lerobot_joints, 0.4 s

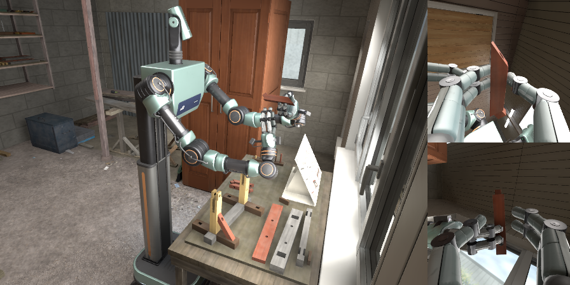R joints 35 -3 59 144 -98 -101, 551 -87 580, -20 54 82, -19 -84 51, 39, tips 0 -28 146, 12 27 147, -12 27 147. L joints 48 -11 56 114 -88 104, 595 -55 630, -19 -84 52, 9 51 86, 17, tips 0 17 145, 12 -17 146, -12 -17 146. Torso joints 879. Base. Camera 781 -1169 915, -37 84 -40, 91 41 3
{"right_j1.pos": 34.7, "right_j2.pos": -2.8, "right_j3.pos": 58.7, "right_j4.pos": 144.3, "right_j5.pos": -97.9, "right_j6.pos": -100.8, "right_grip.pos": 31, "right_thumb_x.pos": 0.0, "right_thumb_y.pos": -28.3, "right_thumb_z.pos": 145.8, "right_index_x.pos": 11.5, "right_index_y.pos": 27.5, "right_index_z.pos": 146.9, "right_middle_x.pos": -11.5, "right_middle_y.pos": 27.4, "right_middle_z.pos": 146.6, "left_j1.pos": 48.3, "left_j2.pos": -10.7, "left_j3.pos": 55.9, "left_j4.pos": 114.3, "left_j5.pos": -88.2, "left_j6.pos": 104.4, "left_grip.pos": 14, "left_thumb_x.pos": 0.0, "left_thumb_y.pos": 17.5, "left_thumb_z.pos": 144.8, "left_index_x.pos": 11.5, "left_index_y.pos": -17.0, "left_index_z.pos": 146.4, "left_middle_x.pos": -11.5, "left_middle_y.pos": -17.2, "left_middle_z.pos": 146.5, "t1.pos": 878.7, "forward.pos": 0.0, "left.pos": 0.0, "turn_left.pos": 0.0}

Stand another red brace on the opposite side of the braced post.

{"right_j1.pos": 33.9, "right_j2.pos": -3.3, "right_j3.pos": 61.7, "right_j4.pos": 143.4, "right_j5.pos": -95.7, "right_j6.pos": -99.5, "right_grip.pos": 30, "right_thumb_x.pos": 0.0, "right_thumb_y.pos": -28.2, "right_thumb_z.pos": 145.9, "right_index_x.pos": 11.5, "right_index_y.pos": 27.4, "right_index_z.pos": 146.9, "right_middle_x.pos": -11.5, "right_middle_y.pos": 27.5, "right_middle_z.pos": 146.6, "left_j1.pos": 48.1, "left_j2.pos": -10.6, "left_j3.pos": 56.3, "left_j4.pos": 114.4, "left_j5.pos": -88.2, "left_j6.pos": 104.6, "left_grip.pos": 2, "left_thumb_x.pos": 0.0, "left_thumb_y.pos": -11.5, "left_thumb_z.pos": 128.9, "left_index_x.pos": 11.5, "left_index_y.pos": 8.0, "left_index_z.pos": 135.4, "left_middle_x.pos": -11.5, "left_middle_y.pos": 8.8, "left_middle_z.pos": 134.5, "t1.pos": 878.7, "forward.pos": -0.1, "left.pos": 0.1, "turn_left.pos": 0.0}
